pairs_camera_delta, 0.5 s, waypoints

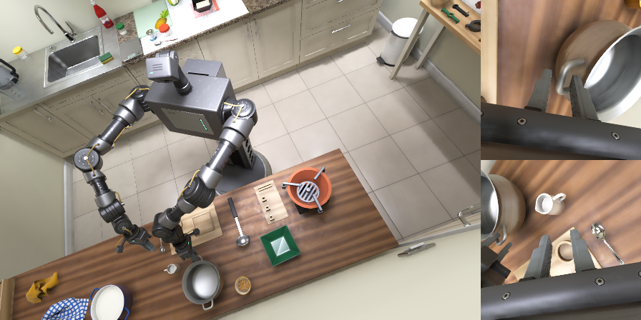R -435 430 1197, 41 73 55, -87 13 48, 26. L -223 474 1217, 38 71 59, 22 55 -80, 26. Base. Camera 1348, -18 -41 -89

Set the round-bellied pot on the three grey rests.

R: position x=+0 y=+0 z=+0 | L: position x=-3 y=+4 z=+2 rotation rx=-0.3 ry=-0.7 rz=-1.7 | base forward=+0 left=+0 turn_left=+0.0
